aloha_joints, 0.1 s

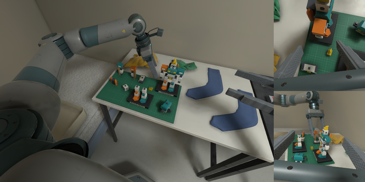R joints 31 29 -7 113 -76 70 -36, 582 -109 261, 18 98 -7, 98 -19 -4, 128. L joints 78 51 -72 103 -91 77 -10, 647 225 137, 19 -35 -92, -87 -49 1, 89. Torso joints 612. Camera 123 40 575, 57 33 -75, 50 -87 0
[1.366, 0.889, -1.249, 1.804, -1.581, 1.352, -0.175, 0.70, 0.534, 0.509, -0.119, 1.967, -1.326, 1.217, -0.632, 1.00, 0.612]

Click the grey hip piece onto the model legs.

[1.315, 0.890, -1.237, 1.597, -1.465, 1.379, -0.692, 0.70, 0.533, 0.508, -0.119, 1.967, -1.326, 1.218, -0.632, 1.00, 0.612]
